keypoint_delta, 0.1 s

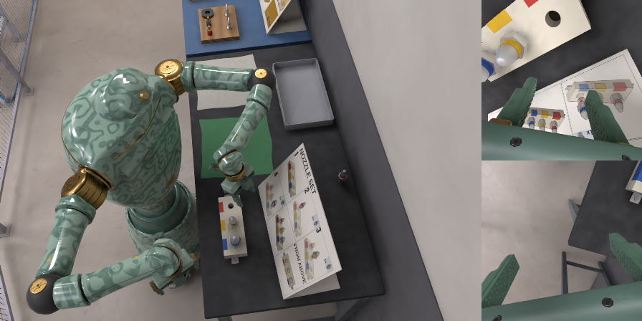R -231 1187 294, 0 100 1, 80 0 60, 110. L -38 1277 592, 23 95 -19, 60 2 80, 59. Base. Camera 1402, -4 87 50, 100 4 0

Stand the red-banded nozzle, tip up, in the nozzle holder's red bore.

R500500500499499500499500500 L520498555508497493506498495 B500500500
